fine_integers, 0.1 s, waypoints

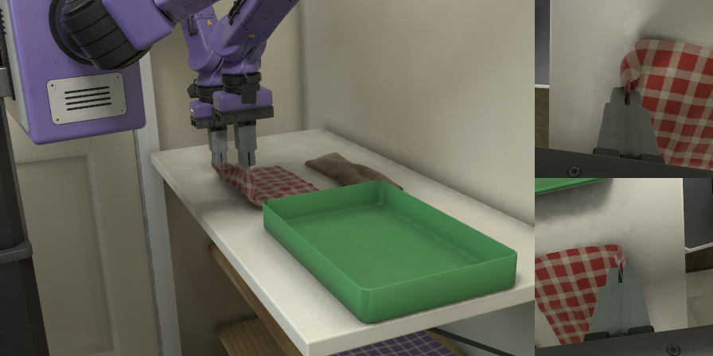R 325 -93 102, 0 0 -100, -99 13 0, 2. L 349 88 55, 0 -1 -100, 99 -11 0, 3. Base. Camera -156 -1108 426, 43 85 -31, 88 -47 -5
32507,-9339,10228,-20675,23612,-28,199,34872,8786,5516,23358,20945,-47,266,0,0,0

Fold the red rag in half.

35518,-9848,10046,-21670,22868,262,0,37039,8640,6050,19976,24323,24,53,5,1,0
